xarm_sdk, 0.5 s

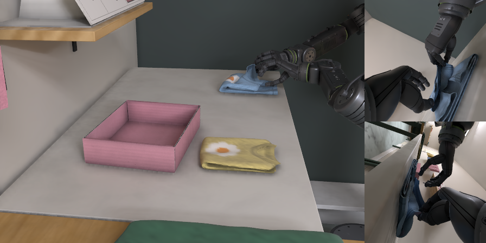R 531 -141 52, 91 22 -35, -8 93 37, 0, tips 13 32 105, 18 44 106, 5 45 107, -11 38 102, -23 40 91. L 491 -49 49, 79 6 -61, -59 33 -74, 26, tips 11 -20 103, 19 -58 106, 3 -58 105, -11 -58 102, -23 -59 92. Base. Camera 342 1315 429, 28 -89 -37, -95 -30 -1
right.set_servo_cartesian([531.4, -140.5, 52.1, 133.7, 59.2, 142.8])
right.set_gripper_position(0)
right.move_thumb(13.3, 32.0, 105.2)
right.move_index(18.1, 44.0, 106.1)
right.move_middle(5.2, 44.6, 106.7)
right.move_ring(-10.5, 38.5, 102.2)
right.move_little(-23.2, 39.8, 91.2)
left.set_servo_cartesian([491.1, -48.8, 49.1, -129.6, 17.1, -99.6])
left.set_gripper_position(270)
left.move_thumb(10.7, -19.8, 103.5)
left.move_index(19.0, -58.0, 105.9)
left.move_middle(3.1, -58.0, 105.4)
left.move_ring(-10.8, -58.4, 102.4)
left.move_little(-22.9, -59.2, 92.2)
base.move(0.0, 0.0, 0.0)

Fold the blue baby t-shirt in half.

right.set_servo_cartesian([531.4, -140.5, 52.1, 133.7, 59.1, 142.8])
right.move_thumb(18.9, 72.2, 79.6)
right.move_index(15.1, 19.5, 92.6)
right.move_middle(4.3, 31.6, 98.8)
right.move_ring(-10.5, 38.3, 102.1)
right.move_little(-23.1, 40.3, 91.7)
left.set_servo_cartesian([503.0, -49.6, 33.8, -135.8, 15.1, -101.3])
left.set_gripper_position(256)
left.move_thumb(13.0, -21.3, 105.1)
left.move_index(18.7, -57.9, 105.7)
left.move_middle(3.2, -58.1, 105.4)
left.move_ring(-10.7, -58.4, 103.2)
left.move_little(-22.9, -59.4, 92.2)
base.move(0.1, 0.1, 0.0)
